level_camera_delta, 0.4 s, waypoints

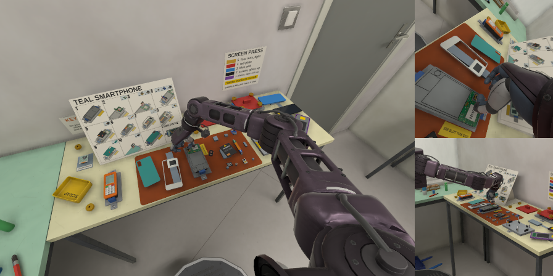R -89 546 416, 15 99 4, -95 15 -26, 16, tips 14 20 91, 14 59 92, 5 37 62, -8 34 56, -18 33 50. Base. Head -20 49. Camera 581, 0 75 66, 100 0 0

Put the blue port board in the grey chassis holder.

R510494505500515501503t499498500i500502500m500500500r500500500l500500500 B500500500
